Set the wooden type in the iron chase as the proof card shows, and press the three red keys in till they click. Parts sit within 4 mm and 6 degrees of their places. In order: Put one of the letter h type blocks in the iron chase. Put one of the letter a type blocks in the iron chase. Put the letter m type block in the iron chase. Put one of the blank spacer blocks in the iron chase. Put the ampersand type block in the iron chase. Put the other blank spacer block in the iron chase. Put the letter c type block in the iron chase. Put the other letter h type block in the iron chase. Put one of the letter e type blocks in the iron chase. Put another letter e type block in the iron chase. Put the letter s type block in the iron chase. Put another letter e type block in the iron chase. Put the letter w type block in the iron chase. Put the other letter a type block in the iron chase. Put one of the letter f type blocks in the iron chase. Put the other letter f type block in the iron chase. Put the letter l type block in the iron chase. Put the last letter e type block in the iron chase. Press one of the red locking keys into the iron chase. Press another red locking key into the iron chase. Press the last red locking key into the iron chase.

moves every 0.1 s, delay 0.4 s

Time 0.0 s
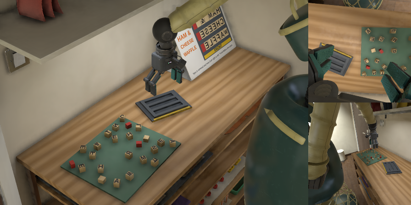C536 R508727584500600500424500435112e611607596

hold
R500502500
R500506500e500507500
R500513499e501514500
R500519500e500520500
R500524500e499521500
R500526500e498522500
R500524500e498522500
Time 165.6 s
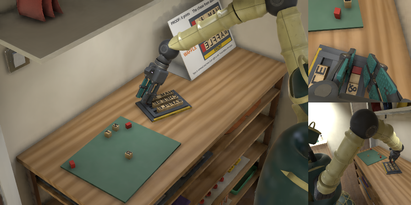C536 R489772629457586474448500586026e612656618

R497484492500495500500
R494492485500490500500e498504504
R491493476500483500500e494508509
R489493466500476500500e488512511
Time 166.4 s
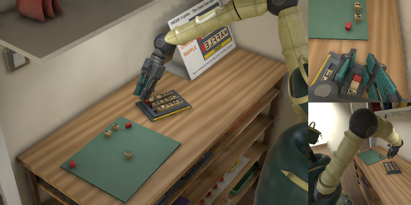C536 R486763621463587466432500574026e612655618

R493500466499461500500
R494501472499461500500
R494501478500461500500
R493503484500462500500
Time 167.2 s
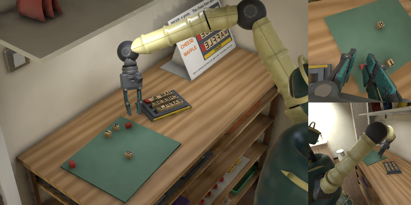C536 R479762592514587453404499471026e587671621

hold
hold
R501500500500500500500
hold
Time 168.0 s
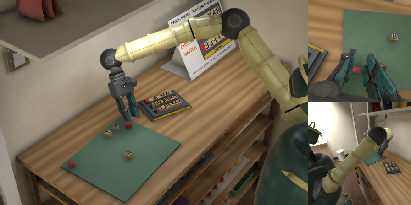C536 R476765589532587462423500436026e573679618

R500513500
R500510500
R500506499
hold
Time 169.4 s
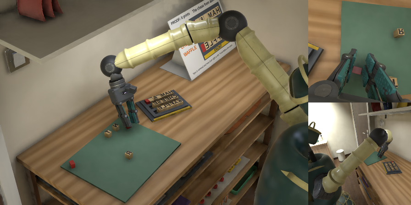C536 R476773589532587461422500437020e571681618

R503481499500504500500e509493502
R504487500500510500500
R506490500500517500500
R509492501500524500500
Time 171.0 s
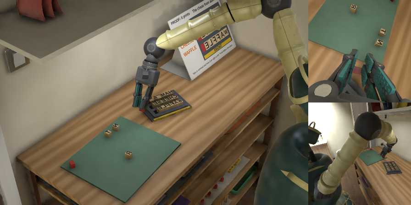C536 R486762605473586457415500553020e609657619

R502502504501504499500
hold
R500500500
hold
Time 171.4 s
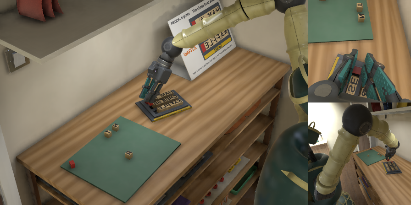C536 R493764619457586472445500584020e618651614

R500502500
R500506499
R500509500
R501509501
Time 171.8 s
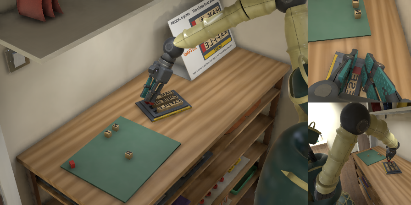C536 R493765621457586474448500586020e617650612

R502508501
R501507500
R500506500
R500507499
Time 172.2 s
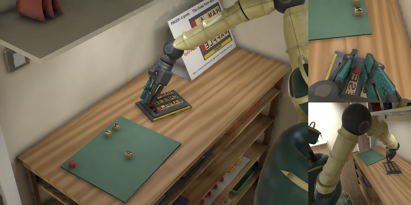C536 R493768621457587474448500586020e616651613

R500508499
R500509499
R500509499
R500510499
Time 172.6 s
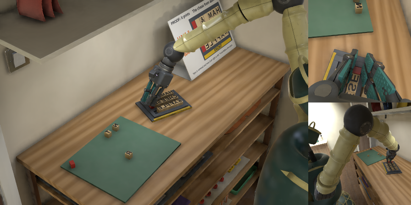C536 R494770621457586474448500586020e616652615

hold
hold
R500504499
R500500499
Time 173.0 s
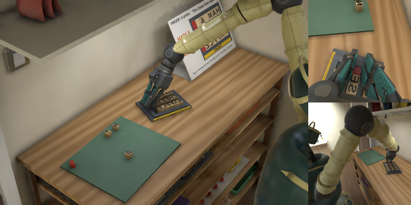C536 R494772621457586474448500586020e615652615

R500498499e502501502
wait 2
R500498499500500500510
R500498499500500500506
hold
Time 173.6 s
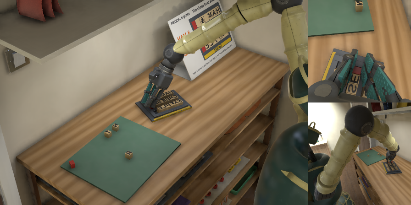C536 R494772621457587474448500585020e615652615

R500500500
R500499500
R500488500
R499479499
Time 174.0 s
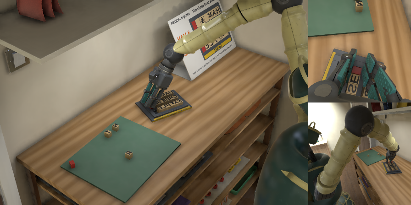C536 R494772621457587474448500585028e615652615

R497482495
R492490491
R485494482
R478494473
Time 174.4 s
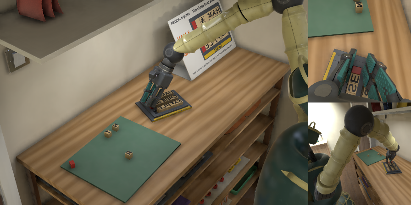C536 R494770621457586474448500586026e616652615

R470494462500501500500e475496479
R464495455e469497475
R460496451e465498471
R458497448e463499469
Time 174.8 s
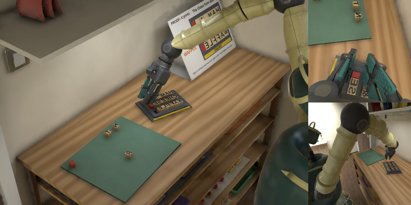C536 R490764617457586474448500586026e615649610

R458499448500501500500e463501467
R458499449
R458500449
R457499447
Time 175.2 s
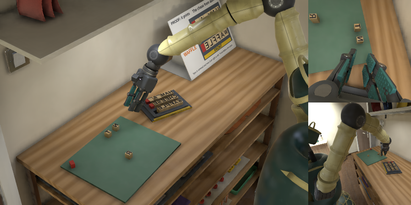C536 R476762599457587475449500586026e601647599

R458500447500501501500
R458500448e467512464
R458501449e467515466
R459503451500501501500e467517465
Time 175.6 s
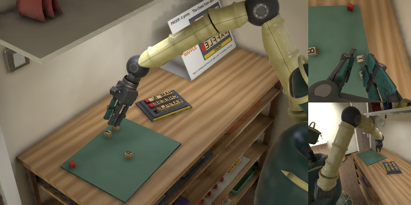C536 R457762576458587475450500586026e585649583

R460505452
R465506456
R474506469499501501500e480516484
R484504481e487511499
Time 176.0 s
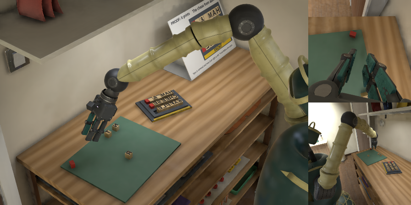C536 R442762556457587475450500587026e570654566

R492501493e494505504
R498500497e498502503
hold
hold
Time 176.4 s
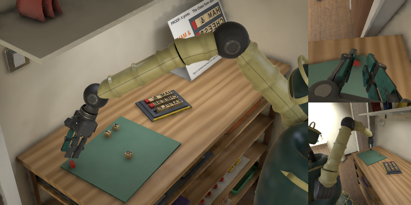C536 R425765535457587476451500587026e558662553

R500499502
hold
R500500502
hold
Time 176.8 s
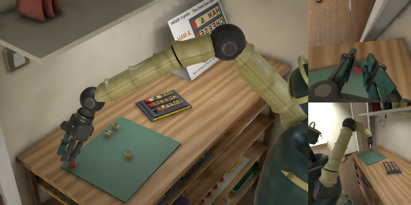C536 R423765532456587476452500588026e557663554

hold
hold
R500504502500500500504
R499510503500499500500
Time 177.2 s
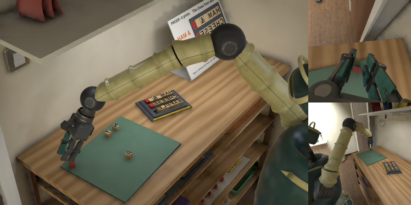C536 R423765533456587476452500588026e557663554

R499514502
R499514500
R500511499
R501508500
R501504500
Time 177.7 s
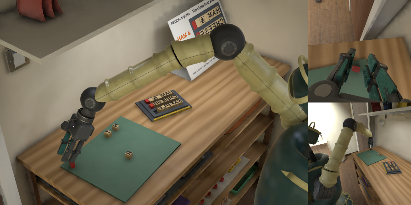C536 R423766534456587476452500587030e556664555

R500501500
hold
hold
hold
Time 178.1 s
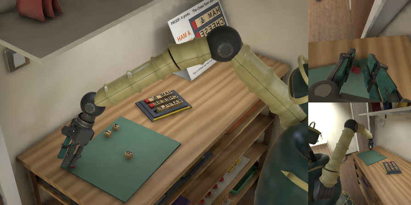C536 R422772534457587475451500587030e554666556

hold
R501500499
R501500498
hold
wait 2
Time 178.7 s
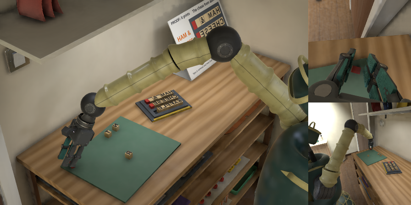C536 R422773534456587475451500587030e554666556

R500500500500500500482
hold
hold
hold
R500494500
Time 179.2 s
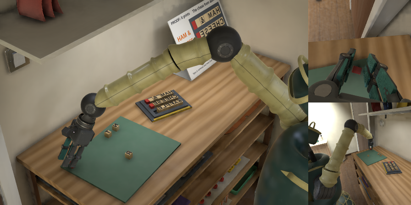C536 R423773534456587475451500587030e554666556

R500483500
R502477502
R506480506
R513487513
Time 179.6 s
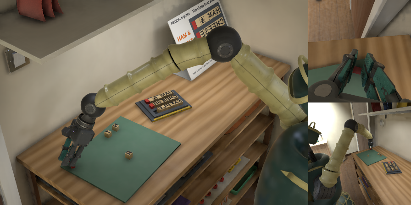C536 R423773534456587475451500587020e554666556

R522491523
R533493533e526482528
R541493541500499500500e533480536
R547495548e538481540
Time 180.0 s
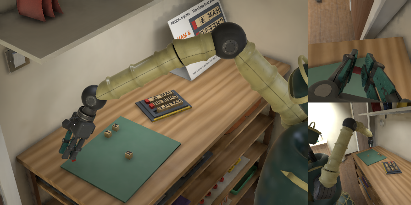C536 R424764535456587475451500587020e557662555

R550497551e540483541
R552499553500499499500e542485541
R552500554e543488540
R553501554e545491539
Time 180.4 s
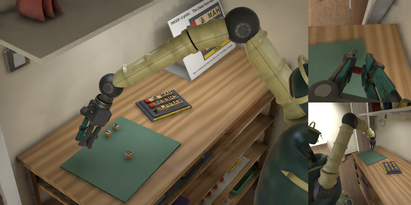C536 R439761551455586475450500587020e569655567

R553501555e546494537
R552500554500499499500e546496536
R552502554e546498534
R550504552501499499500e545501532
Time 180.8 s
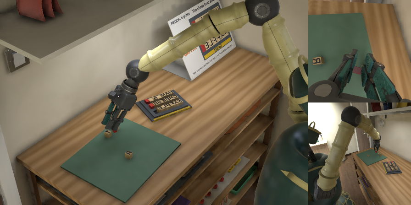C536 R461761574456586474450500587020e587648585

R547507549e542504529
R538508540
R526506527
R514504514
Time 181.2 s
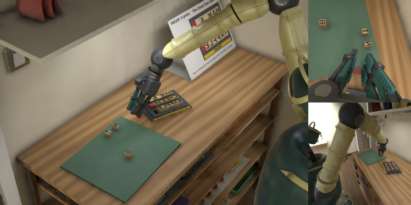C536 R484762597456586474449500586020e608646602

R505502505
hold
hold
hold
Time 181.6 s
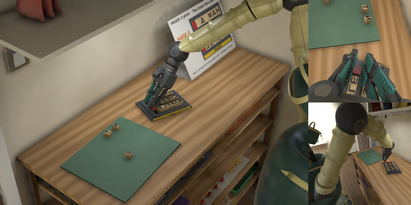C536 R497764611456586474449500586020e623648612

hold
hold
R498500500
hold
hold
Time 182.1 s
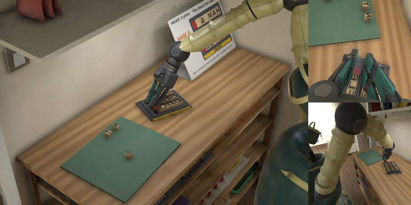C536 R499765612457586474449500586020e623648612

hold
R500503500
R501507501
R502510501
R502509501
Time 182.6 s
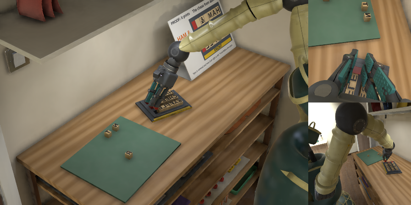C536 R498765612457586474449500586020e623648612

R501508500
R500507500
R499507500
R499507499
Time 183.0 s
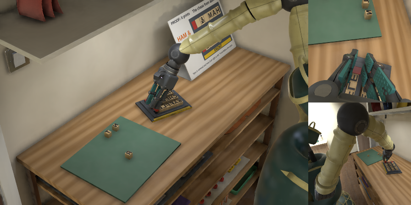C536 R499767613457586474449500586020e622649613

R499508499
R499509499
R499509499
R499508500
